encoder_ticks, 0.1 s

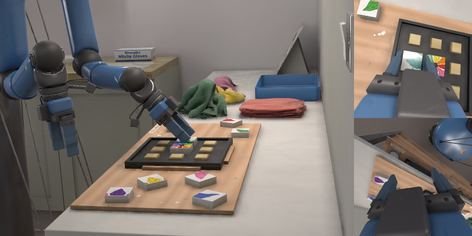R joints 46 -13 127 4 -110 93, 282 -402 107, 10 0 -99, -67 74 -7, 94. L joints -45 8 85 -32 -65 52, 515 -71 54, 67 1 -74, 0 -100 -1, 58. Torso joints 751. Base. Camera 842 -1639 459, -21 95 -22, 98 21 -5
2573,1897,3498,2098,799,3109,94,1531,2138,3015,1679,1313,2642,58,751,0,0,2048

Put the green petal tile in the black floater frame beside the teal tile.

2573,1897,3498,2098,799,3109,94,1534,2137,3056,1689,1280,2616,58,751,0,0,2048
